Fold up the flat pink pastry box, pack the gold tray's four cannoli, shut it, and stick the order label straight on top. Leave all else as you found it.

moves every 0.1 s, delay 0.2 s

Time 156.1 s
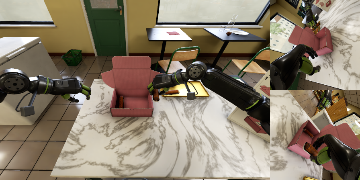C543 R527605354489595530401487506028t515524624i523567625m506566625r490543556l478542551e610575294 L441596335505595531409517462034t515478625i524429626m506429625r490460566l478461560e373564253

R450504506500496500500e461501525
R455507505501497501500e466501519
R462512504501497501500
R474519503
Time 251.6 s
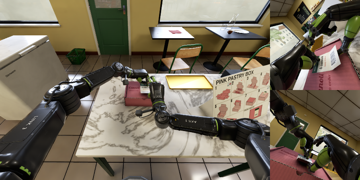C543 R524606370485546588504412547074t514496621i524584626m506584625r490540566l479539560e602593291 L520617386540590513414543473000t516446618i526451625m505456622r490459562l479460555e442574312

R499499490t501507501 Lt495508504i502497501m499494504r500500499l501500499
R499499490
R499499490
R499499490e502498500
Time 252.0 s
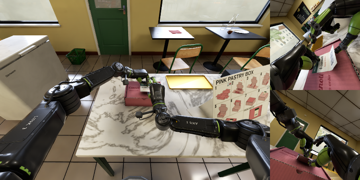C543 R524605366485546588504412547061t515509624i524584626m506584625r490540566l479539560e603594290 L520617386541590513414543473000t515446619i527451625m504456622r490459561l479460555e442574313

R499499494e501498501
R499499498
Lm499494504
hold
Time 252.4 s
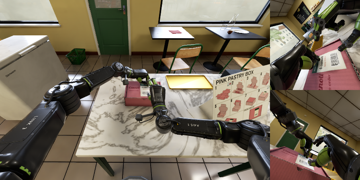C543 R524605364485546588504412547060t515509624i524584626m506584625r490540566l479539560e603593290 L520617386541590513414543473000t515447619i528450626m504456622r490459561l479460555e442574313

Lt496508502
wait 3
Lt496508503
hold
hold
R517492497 L498493491
R534484496 L498485483
R538478495498500499500e533475482 L499488478m499495503
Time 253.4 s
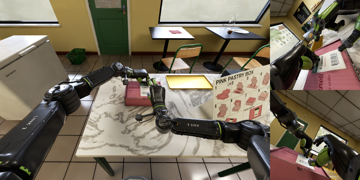C543 R525605363485546587504412547060t515509624i524584626m506584625r490540566l479539560e606592288 L520617386540591513413542473000t515448619i528450626m504455623r490459561l479460555e439573312

R535475496496499498500e531470483 L499500477
R531471500492499497500e528468483 L499510484
R528468503489498496500e524464484 L499512491
R524464506486498495500e521459487 L499498490t496507502
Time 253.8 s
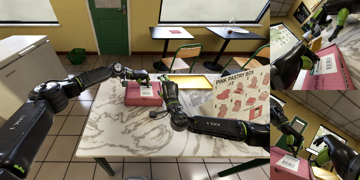C543 R541596362486551585502414552060t515509624i524584626m506584625r490540566l479539560e620580280 L520615377540591513413542473000t515448619i528450626m504454624r490459561l479460555e430572311

R522462507484498495500e516459489 L498485483
R519459507483497494500e511459492 L498488478e484486498
R519459507481497494500e506460495 L498501477e485493496
R518459508481497494500e501463499 L499510485e493502497
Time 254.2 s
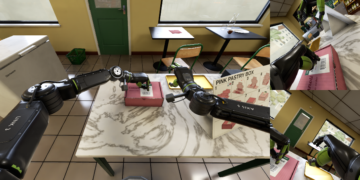C543 R553581365488569571495428569060t515509624i524584626m506584625r490540566l479539560e627562275 L519614371540591513413542473000t515449619i528450626m504453625r490459561l479460555e424568310

R516461508482497495500 L499513494e499508498
R509476504489498497500 L500509498
R502492499496499499500
hold
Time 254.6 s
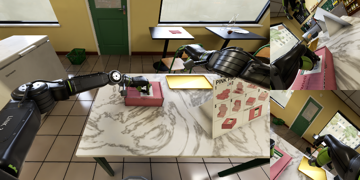C543 R561564368491586551487448585060t515509624i524584626m506584625r490540566l479539560e627549275 L519618367540591513414542473000t515449619i528450626m504454624r490459561l479460555e423569309

hold
L496486499
L490471498t496515504i501493501m499489504r500500501l500500501
L478467496501499502500t496529505i502481502m499477505r500501503l500501502
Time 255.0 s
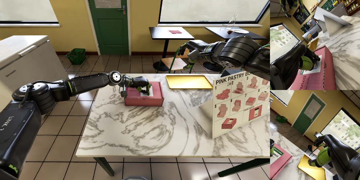C543 R561564368491587549486450585060t515509624i524584626m506584625r490540566l479539560e627549275 L519617366540591513413542473000t515449619i528449626m504453624r490459561l479460555e422568309

L466474493502498504500t497532503i501472500m498469503r500501505l500502503e474472491
L458482491503497506500t499527501i499480500m500480500l500501503e469473485
L455488490503497507500t501515500i499486499m501486498e470476483
L454491490503497508500i498494499m502495498e469478479
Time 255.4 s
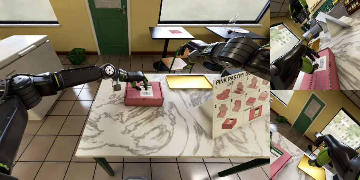C543 R561564368491587549486450585060t515509624i524584626m506584625r490540566l479539560e627549275 L510606365537592515413540472026t511473623i529433627m502432629r490460563l479461557e414559306

L454491490503497508500t502502500i497497499m503497498l500499501e472479478
L454490490504496508500
L453492490503496508500
L454491490503497508500t501500501i499500500
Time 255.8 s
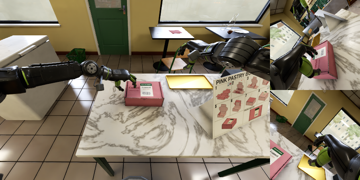C543 R561563368491587549486450585060t515509624i524584626m506584625r490540566l479539560e627549275 L488601360524594522410530469053t513488623i526419626m505420626r490460566l479461559e398546294

L454491490503497508500t501499501e477490473
L454491490503496508500e478492472
L458492491503497508500t501499500i499500499m501500499e481494473
L474495494502498505500e489499484
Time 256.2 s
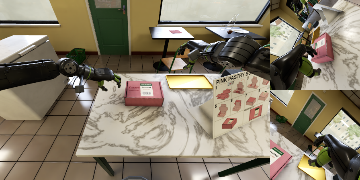C543 R561564368491587549486450585060t515509624i524584626m506584625r490540566l479539560e627549275 L467598356512595528409522465053t514487624i525419626m505419626r490460566l478461559e387542282

Li499500500e497501496
L500499500
hold
hold
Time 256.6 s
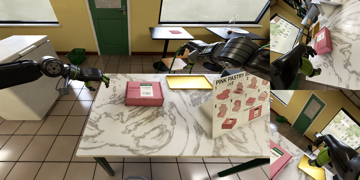C543 R561564368491587549486450585060t515509624i524584626m506584625r490540566l479539560e628549276 L458596355506595531409517463052t515487624i524419625m506419625r490460566l478461559e384542277

hold
hold
hold
hold
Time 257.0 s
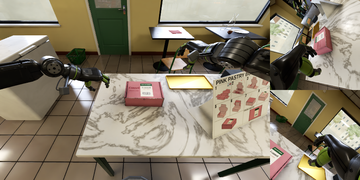C543 R561564368491587549486450585060t515509624i524584626m506584625r490540566l479539560e627549275 L458596355505595530409517463052t515487624i523419626m506419625r490460566l478461559e384542277

hold
hold
hold
hold
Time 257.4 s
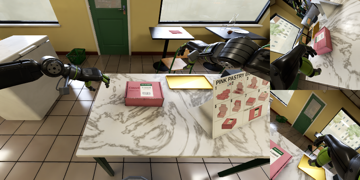C543 R561564368491587549486450585060t515509624i524584626m506584625r490540566l479539560e627549275 L458596355505595530409517463052t515487624i523419626m506419625r490460566l478461559e384542277

hold
hold
hold
hold
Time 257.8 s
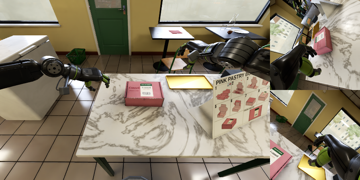C543 R561564368491587549486450585060t515509624i524584626m506584625r490540566l479539560e627549275 L458596355505595530409517463052t515487624i523419626m506419625r490460566l478461559e384542277

done
